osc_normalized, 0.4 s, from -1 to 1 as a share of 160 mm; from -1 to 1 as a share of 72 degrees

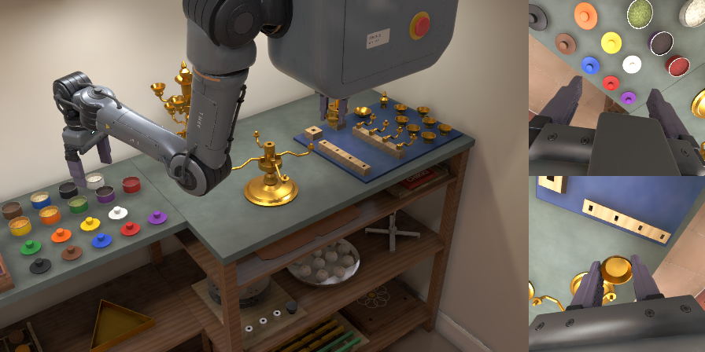R 320 -228 165, 1 3 -100, -84 -54 -2, 40. L 460 400 170, 0 0 -100, 57 -82 0, 94. Base. Camera -722 682 898, 70 -45 -56, -56 -82 -3

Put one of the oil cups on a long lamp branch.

[-0.166, 0.510, 0.022, -0.001, -0.006, 0.134, 0.37, 0.000, 0.000, 0.000, 0.000, 0.000, 0.000, -1.00, 0.000, 0.000, 0.000]
